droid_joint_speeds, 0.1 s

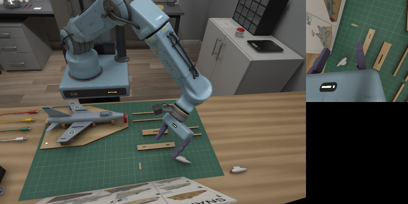R joints -36 51 17 90 -83 87 -62, 523 302 87, 35 -60 -72, -86 -50 -1, 72. Torso joints 525. Base. Camera 852 205 583, -70 14 -70, 14 99 6

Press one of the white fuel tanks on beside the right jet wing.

[-0.07, 0.05, 0.03, 0.14, -0.49, -0.70, -0.13, 0.00, 0.000, 0.000, 0.000, 0.00]
